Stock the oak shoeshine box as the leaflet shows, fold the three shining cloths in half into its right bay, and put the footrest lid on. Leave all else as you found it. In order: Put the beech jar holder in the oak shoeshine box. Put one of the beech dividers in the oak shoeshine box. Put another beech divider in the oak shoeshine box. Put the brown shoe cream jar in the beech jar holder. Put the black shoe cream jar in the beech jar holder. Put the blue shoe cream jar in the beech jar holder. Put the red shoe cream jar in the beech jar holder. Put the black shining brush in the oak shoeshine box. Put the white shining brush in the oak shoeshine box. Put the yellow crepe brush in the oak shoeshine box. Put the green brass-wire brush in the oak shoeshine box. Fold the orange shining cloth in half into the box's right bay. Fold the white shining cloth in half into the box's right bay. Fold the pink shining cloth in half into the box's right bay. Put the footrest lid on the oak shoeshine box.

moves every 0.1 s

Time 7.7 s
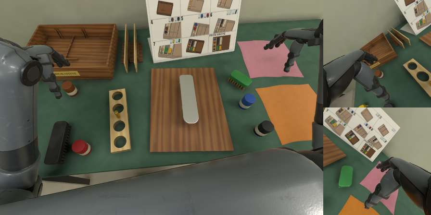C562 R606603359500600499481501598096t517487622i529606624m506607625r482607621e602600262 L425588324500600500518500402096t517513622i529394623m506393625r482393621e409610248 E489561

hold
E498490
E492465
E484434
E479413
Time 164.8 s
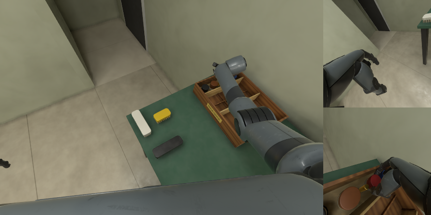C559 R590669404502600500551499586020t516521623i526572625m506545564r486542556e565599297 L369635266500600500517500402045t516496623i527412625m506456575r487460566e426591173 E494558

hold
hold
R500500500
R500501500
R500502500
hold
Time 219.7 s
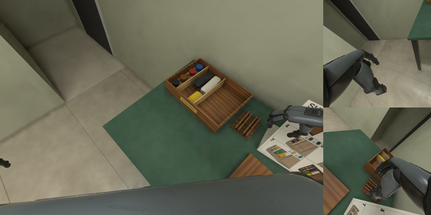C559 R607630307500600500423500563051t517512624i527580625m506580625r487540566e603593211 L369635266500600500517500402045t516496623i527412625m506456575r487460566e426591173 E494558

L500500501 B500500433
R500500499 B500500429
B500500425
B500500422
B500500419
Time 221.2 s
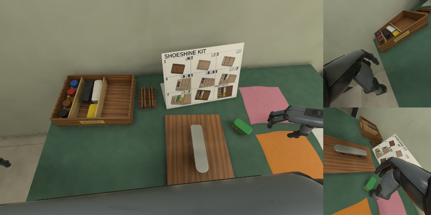C559 R607630306500600500423500563051t517512624i527580625m506580625r487540566e603593211 L369635267500600500517500402045t516496623i527412625m506456575r487460566e426592174 E494558

B500500421
B500500424
B500500428
B500500431
B500500435
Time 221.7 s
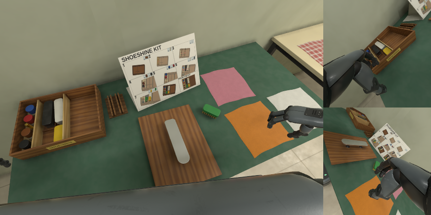C559 R607630306500600500423500563051t517512624i527580625m506580625r487540566e603593211 L369635267500600500517500402045t516496623i527412625m506456575r487460566e426592174 E494558

B500500440
B500500445
B500500449
R499500501 L500500499 B500500455
B500500461
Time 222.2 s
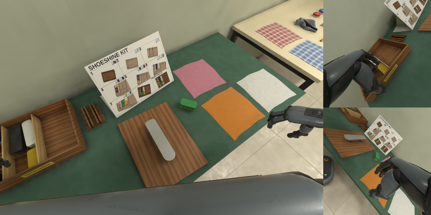C559 R607630306500600500423500563051t517512624i527580625m506580625r487540566e603593211 L369635267500600500517500402045t516496623i527412625m506456575r487460566e426592173 E494558

B500500468
B500500473
B500500479
B500500485
R499500501 L499500499 B500500492
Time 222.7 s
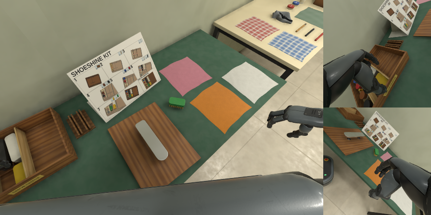C559 R607630307500600500423500563051t517512624i527580625m506580625r487540566e603593211 L369635266500600500517500402045t516496623i527412625m506456575r487460566e426591173 E494558

hold
hold
L505500507
L511501515500501500500
L518501524500503500500
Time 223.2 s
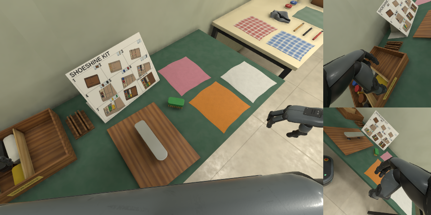C559 R607630307500600500423500563051t517512624i527580625m506580625r487540566e603593211 L371635269500600500517500401045t516496623i527412625m506456575r487460566e426592174 E494558

L523501531500503500500
L527502536500503500500
L530503539500504500500
L532503539500504500500
L533503539500504500500
